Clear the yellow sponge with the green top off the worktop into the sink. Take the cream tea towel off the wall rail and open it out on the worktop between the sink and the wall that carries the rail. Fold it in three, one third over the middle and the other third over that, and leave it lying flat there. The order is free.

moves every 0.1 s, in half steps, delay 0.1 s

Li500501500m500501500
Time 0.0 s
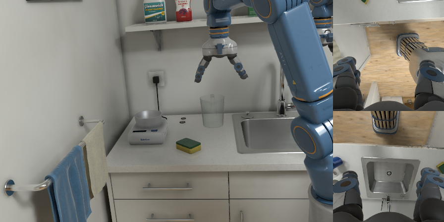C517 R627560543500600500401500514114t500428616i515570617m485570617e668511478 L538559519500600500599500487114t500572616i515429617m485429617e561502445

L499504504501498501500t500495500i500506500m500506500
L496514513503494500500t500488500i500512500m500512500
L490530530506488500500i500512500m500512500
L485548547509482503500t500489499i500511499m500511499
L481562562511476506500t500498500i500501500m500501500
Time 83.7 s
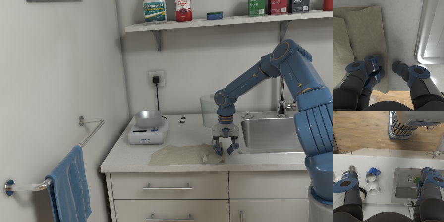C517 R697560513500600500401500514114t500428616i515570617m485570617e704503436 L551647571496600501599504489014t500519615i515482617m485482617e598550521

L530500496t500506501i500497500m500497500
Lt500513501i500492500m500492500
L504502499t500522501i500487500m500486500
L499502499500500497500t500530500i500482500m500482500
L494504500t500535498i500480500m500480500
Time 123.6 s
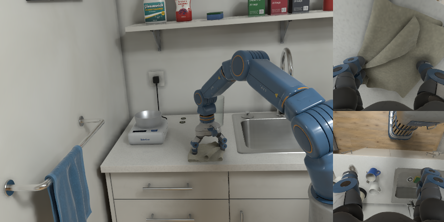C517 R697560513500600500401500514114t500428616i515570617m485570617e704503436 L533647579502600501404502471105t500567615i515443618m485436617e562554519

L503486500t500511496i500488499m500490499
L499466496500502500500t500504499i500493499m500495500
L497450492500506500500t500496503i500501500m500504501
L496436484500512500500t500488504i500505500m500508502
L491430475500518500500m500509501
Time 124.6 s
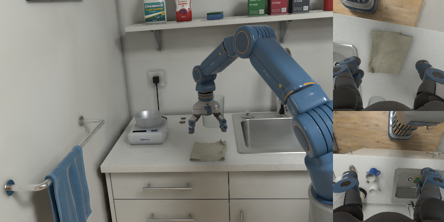C517 R697560513500600500401500514114t500428616i515570617m485570617e704503436 L531621570500600500400500494103t500564616i515438618m485437617e563533508

Lt500497501i500502501m500502501
Lt500495501i500504501m500504501
Lt500500499i500500499m500500499
Lt500501500i500499500m500499500
L500504506500498500500t500501499i500498499m500499499
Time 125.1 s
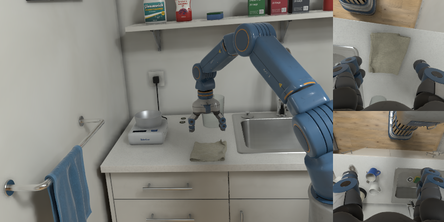C517 R697560513500600500401500514114t500428616i515570617m485570617e704503436 L531620570500600500400500495099t500561616i515440618m485439618e563533507

L500510511501496499500t500495500i500504500m500505500
L500520520501492499500t500489500i500510500m500511500
L499530530500486497500t500489500i500511500m500511500
L499536535500484497500t500489500i500511500m500511500
L500538537500484497500t500490500i500510500m500511500
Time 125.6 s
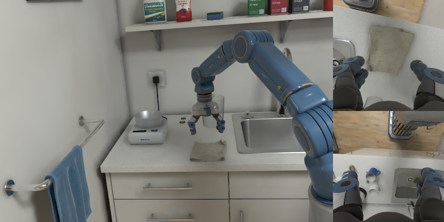C517 R697560513500600500401500514114t500428616i515570617m485570617e704503435 L531626576502600500401502486080t500551616i515448618m485449618e562541513

L500536540501484499500t500496500i500509500m500504500
L500536540503484497500t500496500i500504500m500504500
L499538535501484496500t500500499i500501500m500501500
L499538533500486497500t500497499i500500499m500502499
L500538525501488499500t500499500i500501500m500501500
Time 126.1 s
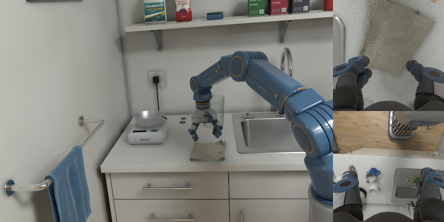C517 R697560513500600500401500514114t500428616i515570617m485570617e704503435 L530637586504600501404504471068t500546616i515455618m485455618e560558520

L500538514t500499500
L500534506t500496500i500503500m500503500
L500532503500498500500t500499500i500501500m500501500
L499526501t500497500i500502500m500503500
L500518500t500503500i500499500m500499500
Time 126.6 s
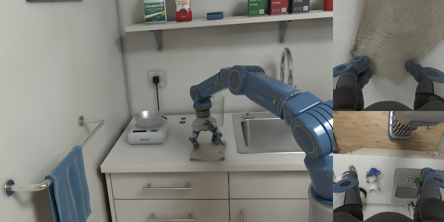C517 R697560513500600500401500514114t500428616i515570617m485570617e704503435 L530646589505600501405505468063t500543616i515457618m485457617e559567522

L503508500t500505500i500497500m500497500
L508506500t500503500i500499500m500499500
L507506501t500509500i500494500m500494500
L507504501t500505501i500499500m500499500
L510504501500500500500t500510500i500494500m500494500
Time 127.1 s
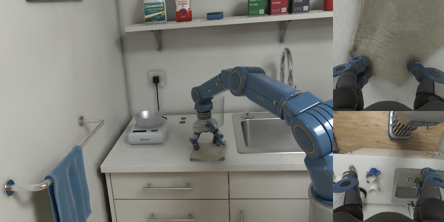C517 R697560513500600500401500514114t500428616i515570617m485570617e704503436 L532646589504600501405504468072t500549616i515454618m485454618e560567522

L508504500t500506500i500498500m500498500
L508504500t500510499i500493500m500493500
L507504501t500506500i500497500m500497500
L509504503500502500500t500511499i500492500m500492500
L510502501t500508499i500496499m500496499
